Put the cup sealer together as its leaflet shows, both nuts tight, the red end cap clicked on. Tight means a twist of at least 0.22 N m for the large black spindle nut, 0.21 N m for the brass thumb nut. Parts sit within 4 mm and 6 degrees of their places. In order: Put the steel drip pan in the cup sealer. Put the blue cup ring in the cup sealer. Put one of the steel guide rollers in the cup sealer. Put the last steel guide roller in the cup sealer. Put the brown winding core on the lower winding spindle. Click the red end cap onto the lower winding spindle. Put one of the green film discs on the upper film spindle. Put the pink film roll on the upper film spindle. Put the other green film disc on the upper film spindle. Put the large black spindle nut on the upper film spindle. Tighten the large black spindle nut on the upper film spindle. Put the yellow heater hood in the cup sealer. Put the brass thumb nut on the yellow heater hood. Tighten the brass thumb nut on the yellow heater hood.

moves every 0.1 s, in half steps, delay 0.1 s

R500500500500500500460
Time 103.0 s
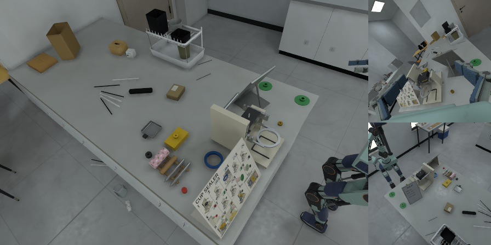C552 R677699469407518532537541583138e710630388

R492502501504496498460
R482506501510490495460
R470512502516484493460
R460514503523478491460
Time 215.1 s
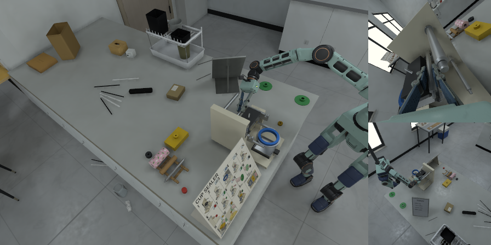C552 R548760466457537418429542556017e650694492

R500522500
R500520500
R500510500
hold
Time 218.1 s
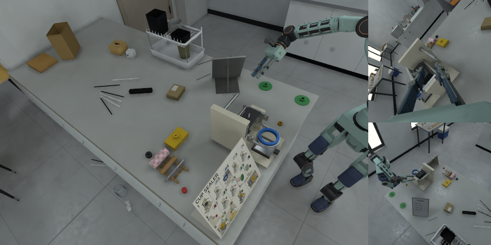C552 R573723498431550447464540584033e684653481

R527438582508534493500
R519450583508534493500
R509468583508532493500e507488484
R502482570506528494500e502496494
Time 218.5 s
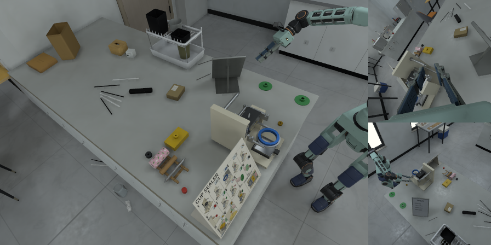C552 R579709515423557469490536593033e689646472

R497492552504522496500
R496500528504512496500
R497502512
R500502504500502500500
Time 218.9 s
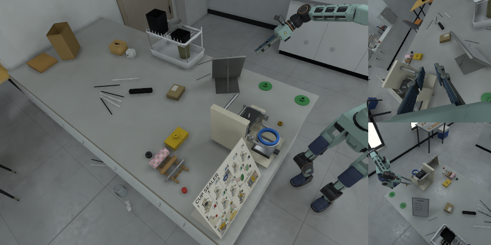C552 R580706529422561486509532594033e688645472

hold
hold
B501501500
B504503500
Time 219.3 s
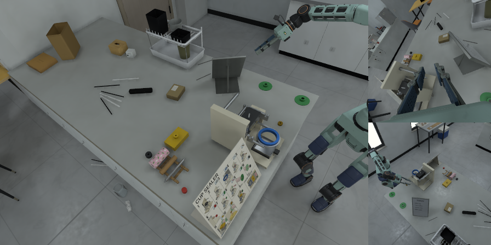C552 R580706529422561487510532594033e688645472

B508505500
B513507500
B517510500
B521513500
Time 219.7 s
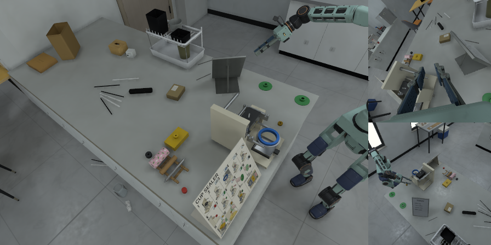C552 R577706526422561487510532594033e686645468

B525516500
B528518500
B532520500
B535522500
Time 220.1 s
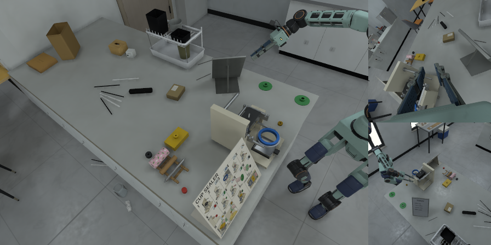C552 R570706516422561487510532594033e679645458

B539525499
B543527499
B546529500
B548530500
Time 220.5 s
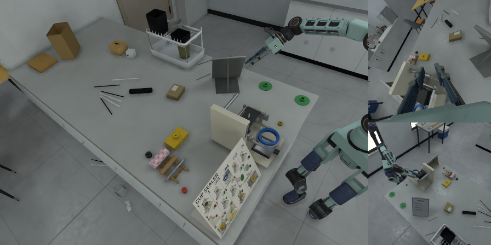C552 R559706500422561487510532594033e667645442

B551532500
B553533500
B555534500
B557536500
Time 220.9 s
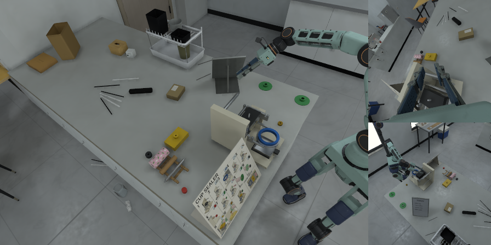C552 R544706478422561487510532594033e652645420

B559537499
B561538499
B562539500
B561539500
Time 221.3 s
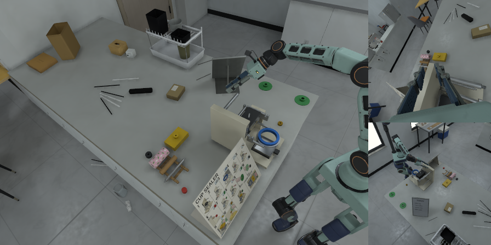C552 R529706457422561487510532594033e635645395

B562539500
B562538500
B562539500
R500500500 B562539499
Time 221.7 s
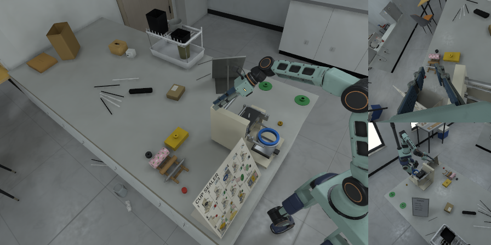C552 R510706430422561487510532594033e616645369

B561539499
B561538500
B559537500
B557536500
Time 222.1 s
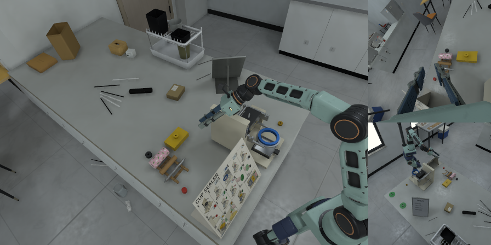C552 R489706400422561487510532594033e598645342

B557535500
B554533500
B552532499
B548531499
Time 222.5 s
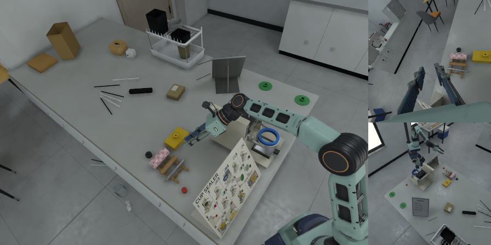C552 R472706377422561487510532594033e581645318

B547530500
B544527500
B540525500
B537523500
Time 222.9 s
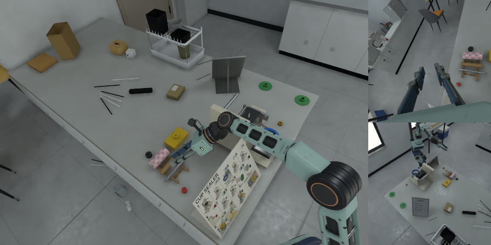C552 R458706357422561488510532594033e567645299

B533521500
B530519500
B526516500
B521513500
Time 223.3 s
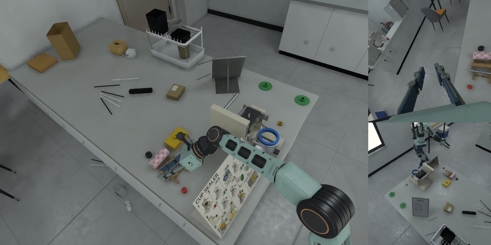C552 R448706343422561488510532594033e556645284

B517511500
B514509500
B509506500
B505503500
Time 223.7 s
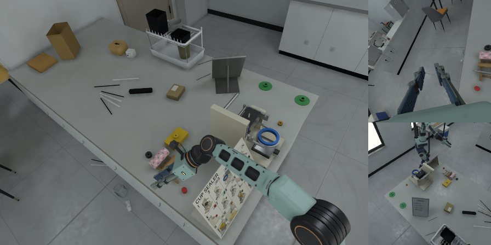C552 R443706335422561488510532594033e551645277

B504502497
B509507490
B518515480
B528522471
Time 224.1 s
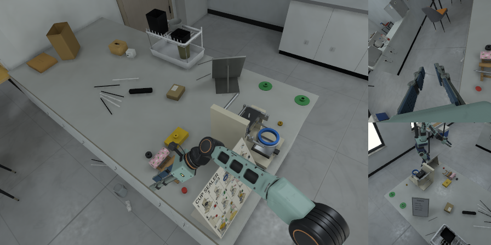C552 R442706334422561488511533594033e550645274

B535526464
B538529460
B539529459
B536527461
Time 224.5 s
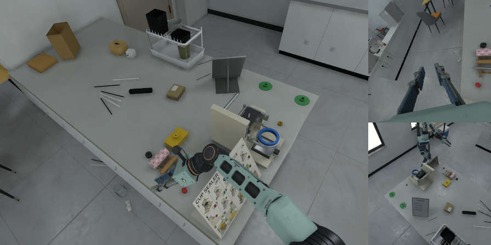C552 R444706332421561496521532592033e545645261

B531523467
B522517476
B512510486
B506503493
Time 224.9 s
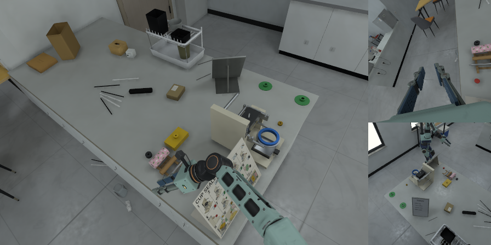C552 R446706329421561505530532590033e539645249

B509501490
B520503479
B533506467
B544507455
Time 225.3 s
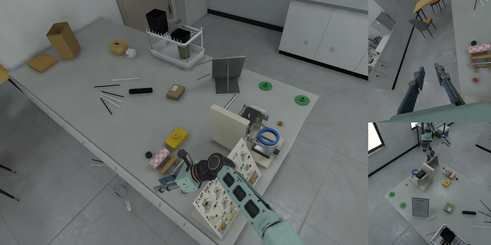C552 R447706332421561508534533588033e536645248

B552508447
B558509440
B563509435
B565509434
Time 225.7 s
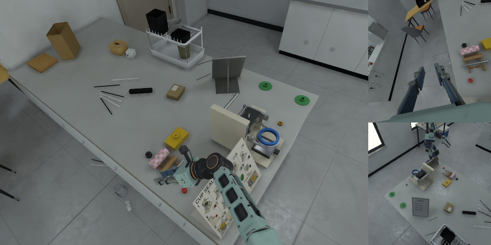C552 R447706339423561518545533583033e523645243

B563509436
B560508438
B554507444
B546507452
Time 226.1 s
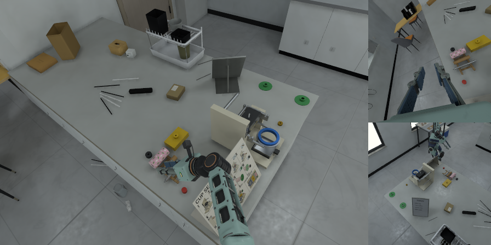C552 R449706351429561535563532571033e504645241

B537506461
B527504472
B516503484
B507502492
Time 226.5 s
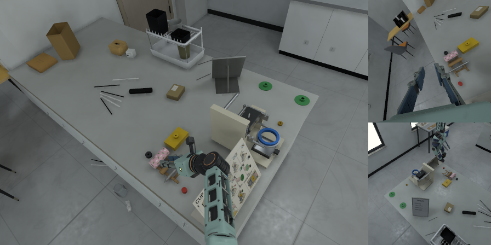C552 R452706357434561543571532563033e493645241

B511502487
B525504473
B540506457
B551508445
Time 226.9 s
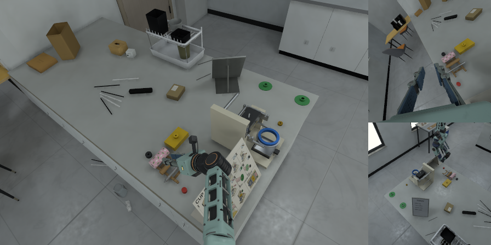C552 R455706360436561547574533559033e489645242

B557508439
B557508440
B552508444
B543507453
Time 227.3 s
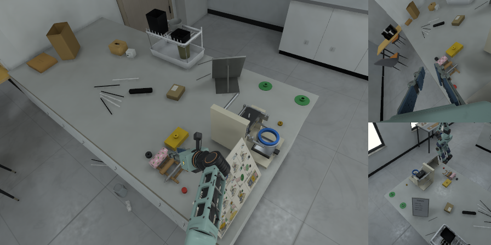C552 R460706368445561557583532545033e475645245

B530505466
B515502483
hold
hold
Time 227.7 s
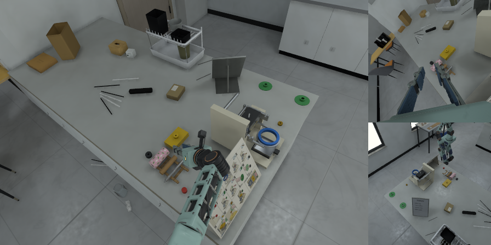C552 R465706372452561562587532536033e466645249

hold
hold
hold
hold
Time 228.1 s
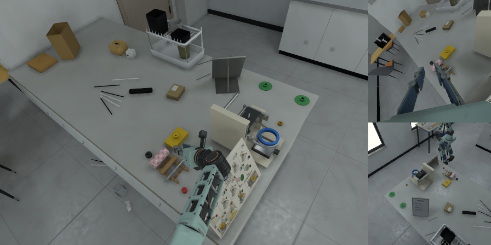C552 R465706372451561562587532536033e466645249

R507516518498510496500
R512534537498520494500
R503562544499526492500
R493586542497532490500
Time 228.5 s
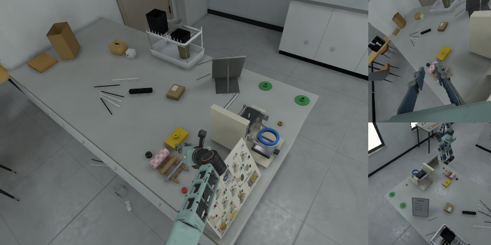C552 R467711377459563566591530527033e465646250

R476596531497534488500
R463600520499534488500
R457598511499534488500
R453598509497534488500
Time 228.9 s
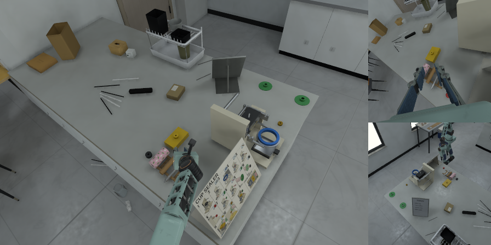C552 R462730383478567571597524507033e459646255

R449598509497534490500
R447600507497534490500
R451596507497534488500
R451594507497534488500e376542562
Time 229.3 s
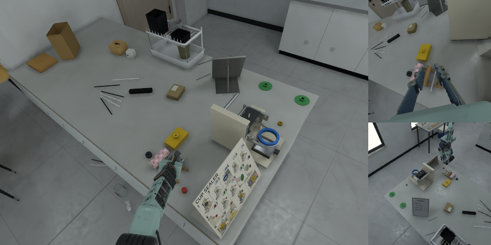C552 R451754385505569572596516479033e447649265

R451594507497536488500e372556560
R453594507497538486500e380572557
R453590509497536486500e406580554
R457588507497536488500
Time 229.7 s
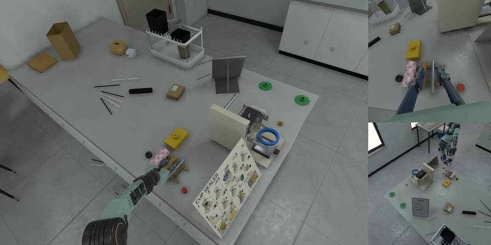C552 R440774387529569566588506454033e422661278

R468572506497528492500
R476550504498518494500
R488522503500510496500
hold
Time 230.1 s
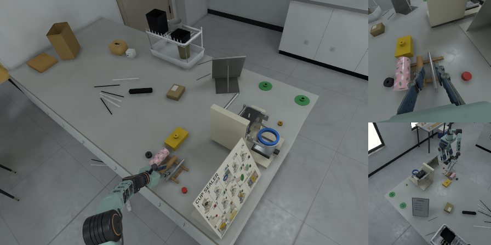C552 R434788388545568557578500438033e412676287

R500500500
hold
hold
hold
hold
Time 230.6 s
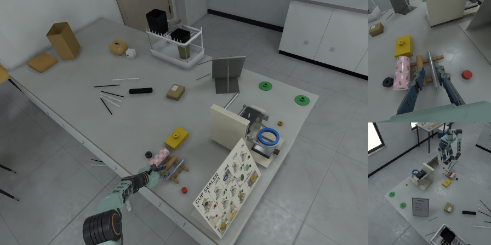C552 R434788388546568557578500437033e411678288

R508516504
R515536509500500502500
R519552513
R515556517
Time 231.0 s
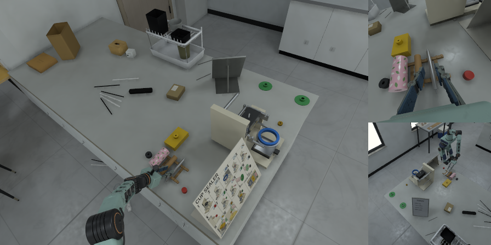C552 R436792389546568557578500437033e411681289

R513552515
R511540513
R507530510
R504522506
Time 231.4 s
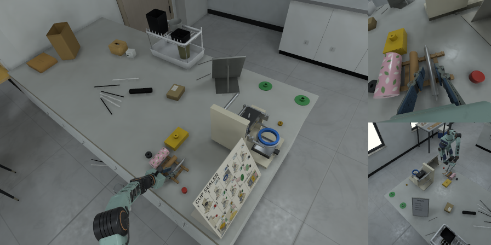C552 R439804393546569557578500437033e412690294

R502512504
hold
hold
R500498500500498500467
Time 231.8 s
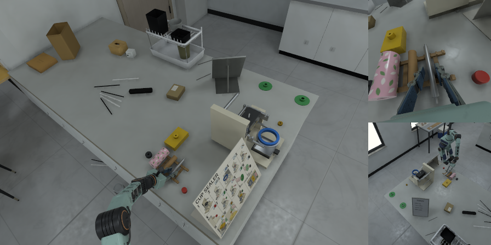C552 R439806393545569557578500437033e412693295

hold
R500500500500500500500
hold
hold
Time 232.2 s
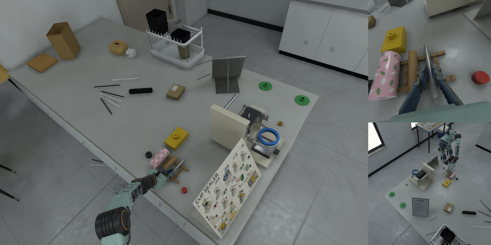C552 R439806393545569557578500438017e412693295

hold
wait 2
R500476500
R500450498
R502426498
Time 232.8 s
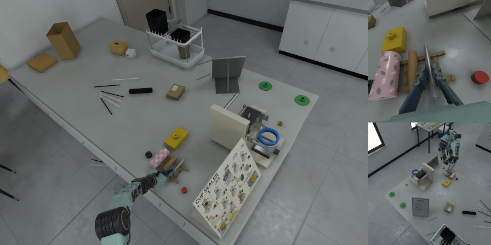C552 R439804393545569557578500438017e412692294

R502418498502502502500
R502410496504500506500
R506408492507500508500
R511404491511500513500
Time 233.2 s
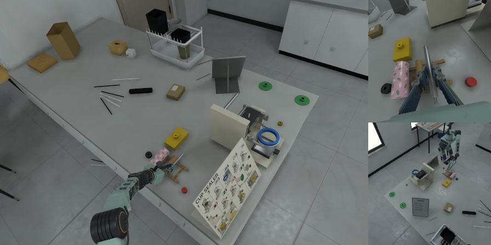C552 R439787393543569558578503438017e415678289

R513402487513502517500
R513402485513502517500
R515402485513500515500
R517404485511500515500
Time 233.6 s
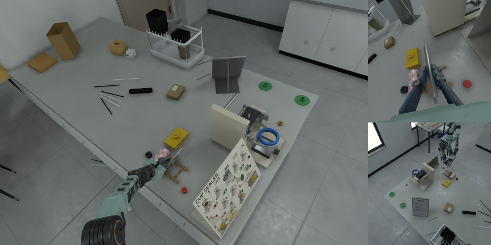C552 R441768390537568564577516438017e420661278

R517404487511500515500
R515404489511500513500
R513404491511502513500
R512406495511502515500
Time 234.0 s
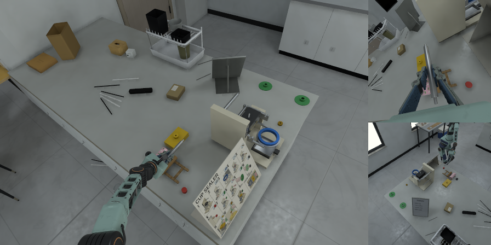C552 R445744387528565571574532441017e426649266

R512414499509500515500
R510432507509498511500
R505456510507500508500
R501480508
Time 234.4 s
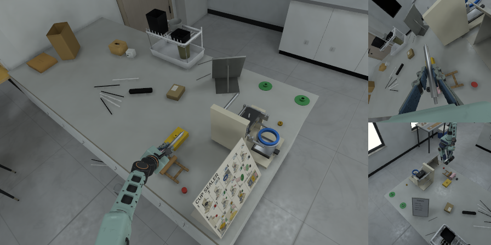C552 R448726387522562575570544444017e433642256

R502492504502500500500
hold
hold
B499500500
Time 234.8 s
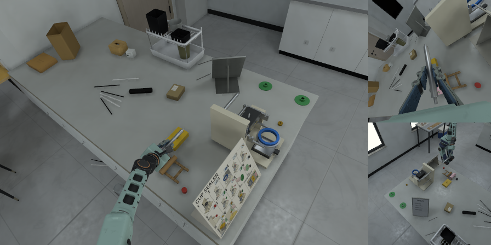C552 R448723388521561577569546445017e434642256

B496497500
B490493500
B482488500
B475484500
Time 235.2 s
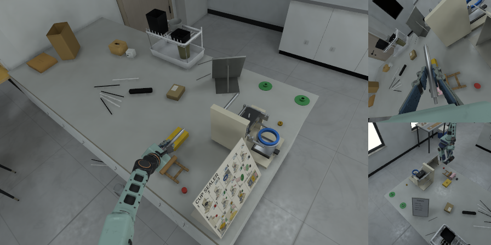C552 R450723388521561576570546444017e437642255

B468480501
B462476501
B458472500
B454469500
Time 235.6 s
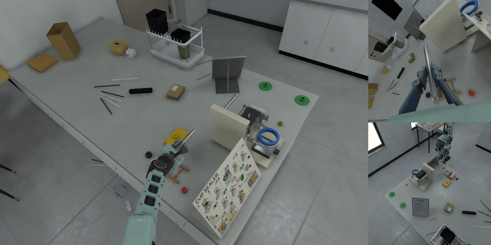C552 R466723386521561577570546445017e452642254

B450467501
B446465501
B444464500
B444463500
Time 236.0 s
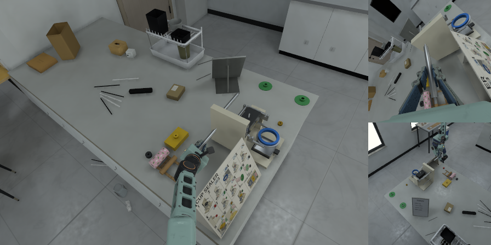C552 R488723384521561577570546445017e478642251

B443463500
B444463501
B446465501
B449467501
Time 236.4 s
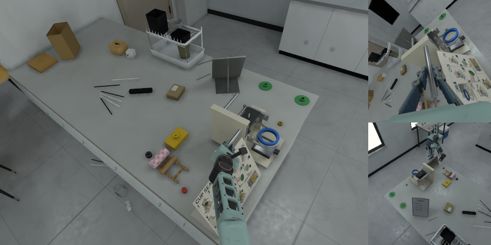C552 R521723381521561577570546445017e508642249

B453470500
B458472500
B464476500
B469480500
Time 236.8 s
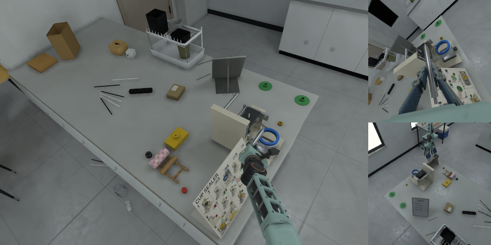C552 R546723378520561577570546445017e533642246

B475484500
B482488500
B490493500
hold
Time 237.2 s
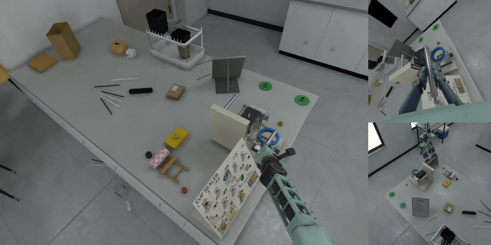C552 R560723377520561577570546445017e546642245

hold
hold
hold
hold
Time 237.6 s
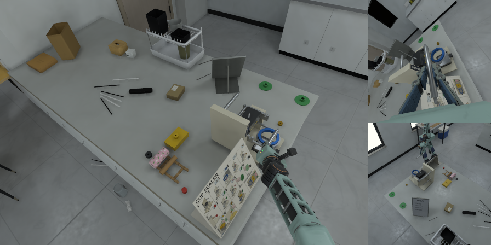C552 R560723377521561577570546445017e547642245

hold
R513502519506500506500
R525510542511502513500
R528530568513502517500
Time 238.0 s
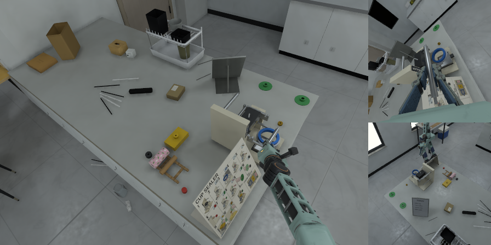C552 R562724380519559578568549446017e547642246

R519542587515500517500
R516548595515500515500
R516548595513500513500
R518546595513500513500
